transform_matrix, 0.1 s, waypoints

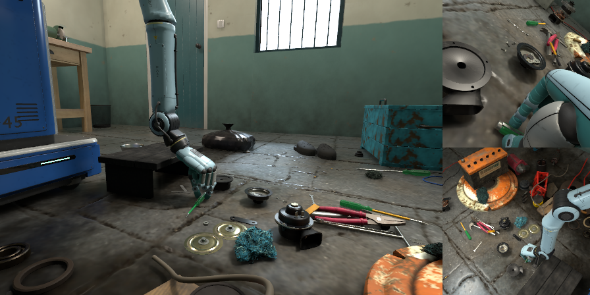R 780 272 18, 0 0 -100, 100 9 0, 1, tips 18 42 148, 19 70 150, 8 52 79, -12 48 71, -25 48 64. Camera 1098 -410 308, -35 92 -17, 94 35 1
matrix: -0.092 0.996 -0.002 0.780 0.996 0.092 -0.001 0.272 -0.001 -0.002 -1.000 0.018; gripper: 0.001; thumb: 0.018 0.042 0.148; index: 0.019 0.070 0.150; middle: 0.008 0.052 0.079; ring: -0.012 0.048 0.071; little: -0.025 0.048 0.064

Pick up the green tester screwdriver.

matrix: -0.094 0.996 0.004 0.780 0.996 0.094 0.002 0.272 0.002 0.004 -1.000 0.018; gripper: 0.000; thumb: 0.019 0.052 0.145; index: 0.020 0.059 0.146; middle: 0.008 0.052 0.076; ring: -0.012 0.049 0.068; little: -0.025 0.048 0.062
